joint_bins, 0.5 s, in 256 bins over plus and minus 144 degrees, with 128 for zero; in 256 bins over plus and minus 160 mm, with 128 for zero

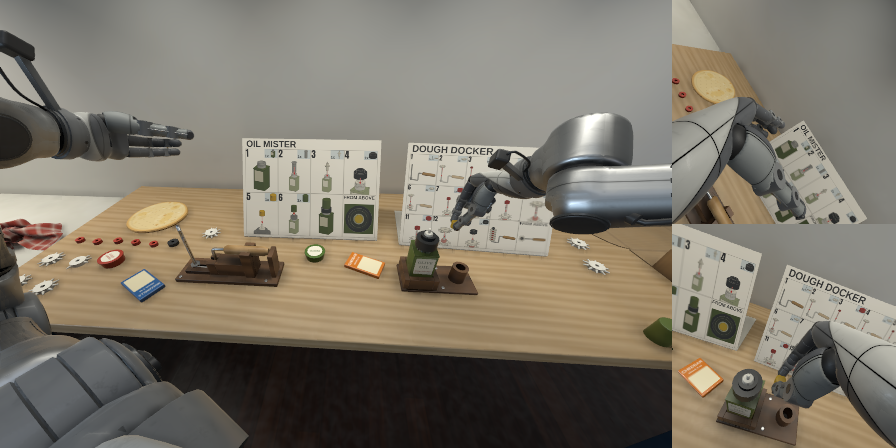R joints 113 50 -102 115 74 -37 87, 624 44 192, -12 28 -95, 93 37 -1, 1, tips 17 39 134, 17 64 135, 7 48 68, -11 47 60. L joints -11 65 79 126 -108 97 -67, 377 546 357, 91 -32 -24, -24 -92 32, 104, tips 9 10 133, 25 -112 135, 6 -113 135, -11 -113 131. Torso joints 640. Base. Camera 128 48 494, 69 42 -59, 52 -86 0

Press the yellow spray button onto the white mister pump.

128 127 128 128 128 127 129 0 128 128 128 128 128 128 128 128 128 128 128 128 128 128 128 128 128 128 128 255 128 128 128 128 128 128 128 128 128 128 128 128 128 128 128 128
